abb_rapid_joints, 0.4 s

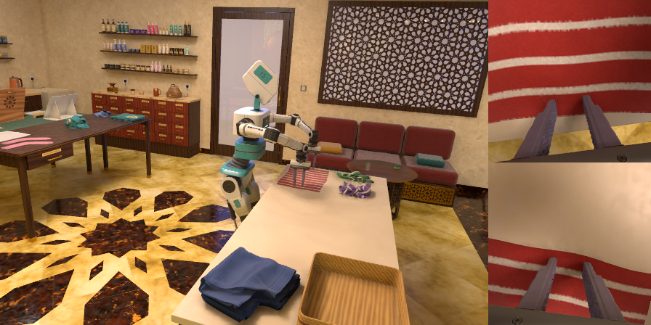R joints 98 43 -116 105 -90 68 -29, 444 -210 22, 0 0 -100, -100 2 0, 42. L joints 82 46 -96 98 83 -80 -38, 469 226 22, 0 0 -100, -100 2 0, 42. Torso joints 345. Base. Camera 716 -2445 857, -27 91 -30, 95 30 5
T_ROB_R: MoveAbsJ [97.7,43.3,-116.5,104.5,-89.9,68.2,-28.6], vmax, fine, tool0;
T_ROB_R: g_MoveTo 42.0;
T_ROB_L: MoveAbsJ [82.4,46.1,-95.7,98.5,83.1,-79.6,-38.0], vmax, fine, tool0;
T_ROB_L: g_MoveTo 41.9;
Set_torso [345.1];
Set_base [0.0,0.0,0.0];

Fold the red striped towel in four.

T_ROB_R: MoveAbsJ [96.3,42.8,-116.9,103.8,-91.0,67.0,-28.6], vmax, fine, tool0;
T_ROB_L: MoveAbsJ [81.1,45.7,-96.1,97.6,82.1,-78.4,-38.2], vmax, fine, tool0;
